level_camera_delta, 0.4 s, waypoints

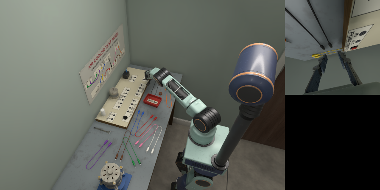R 103 1183 1391, 26 62 74, -95 2 32, 44. Base. Camera 1245, -1 72 69, 100 2 0

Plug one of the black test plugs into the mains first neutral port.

R500511503501495501500 B499500500
